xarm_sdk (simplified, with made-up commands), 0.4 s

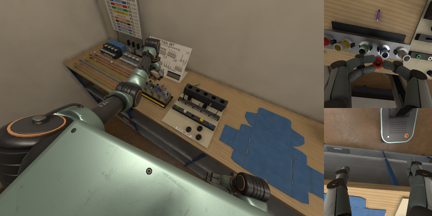R 226 -259 47, 1 0 -100, 1 100 0, 126, tips 0 -75 146, 12 74 147, -12 74 147. L 650 324 196, 0 0 -100, -5 -100 0, 13, tips 0 17 130, 12 -13 131, -12 -12 131. Base. Head 24 57. Camera 117 27 737, 50 23 -84, 41 -91 0
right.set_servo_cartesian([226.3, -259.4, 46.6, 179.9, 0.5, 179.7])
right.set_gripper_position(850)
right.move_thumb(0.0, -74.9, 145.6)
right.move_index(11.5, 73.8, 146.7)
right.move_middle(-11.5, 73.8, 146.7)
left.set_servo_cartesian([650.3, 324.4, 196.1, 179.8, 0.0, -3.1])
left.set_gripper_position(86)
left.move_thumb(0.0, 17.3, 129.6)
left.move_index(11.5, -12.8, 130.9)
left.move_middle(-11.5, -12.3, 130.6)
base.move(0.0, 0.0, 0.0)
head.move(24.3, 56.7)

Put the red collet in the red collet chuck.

right.set_servo_cartesian([226.5, -257.1, 47.3, 179.9, 0.5, 179.7])
right.move_index(11.5, 73.6, 146.8)
right.move_middle(-11.5, 73.6, 146.8)
left.set_servo_cartesian([650.4, 327.2, 195.3, 179.8, 0.0, -3.1])
left.set_gripper_position(0)
left.move_thumb(0.0, 14.8, 128.8)
left.move_index(11.5, -9.8, 129.4)
left.move_middle(-11.5, -9.9, 129.8)
base.move(17.1, 109.3, 0.2)
head.move(24.2, 56.7)
